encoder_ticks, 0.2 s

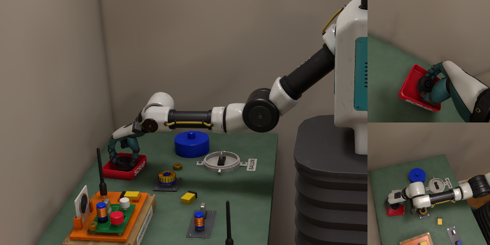R joints 42 1 47 -9 -45 14, 689 -267 34, 13 -3 -99, 97 -18 13, 39, tips 15 19 124, 24 74 126, 6 73 125, -10 43 56, -22 42 51. Torso joints 397. Base. Camera 65 1303 827, 24 -89 -38, -97 -24 -6
2530,2063,2583,1946,1540,2205,39,15,19,124,24,74,126,6,73,125,-10,43,56,-22,42,51,397,0,0,2048

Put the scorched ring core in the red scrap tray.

2532,2064,2571,1945,1550,2208,26,15,18,124,24,75,126,6,74,125,-10,43,55,-21,41,51,397,0,0,2048
